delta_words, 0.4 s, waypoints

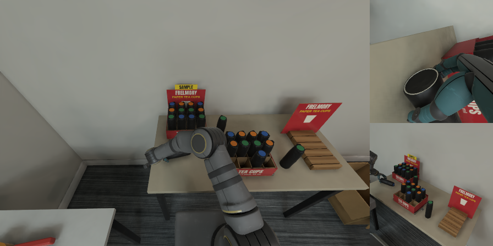R -107 754 478, 35 93 9, -23 -1 97, 65, tips 13 0 104, 18 78 106, 3 78 106. Base. Camera 1541, 0 71 70, 100 0 0

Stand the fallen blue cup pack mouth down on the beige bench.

R right 58 away 13 tipnear 3 ccw 3 tipleft 30 close 1t500500500i500501500m500500500 B500500500
